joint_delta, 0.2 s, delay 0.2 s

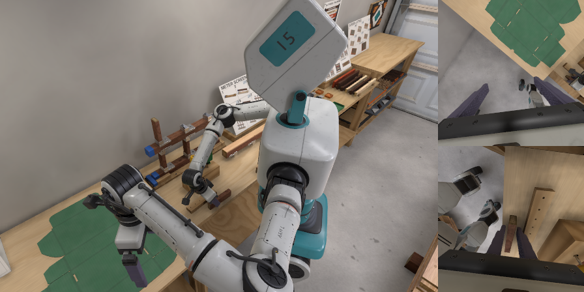R joints 77 -6 -113 74 -87 89 -158, 339 -15 31, -21 -37 -91, 87 -50 0, 31. L joints 4 110 13 105 114 -101 38, 346 455 383, 0 0 -100, 33 -94 0, 128. Torso joints 382. Base. Camera 63 718 1020, 25 -72 -64, -95 -32 -1

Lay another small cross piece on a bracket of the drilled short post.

R496503497503495495501469 B500500500
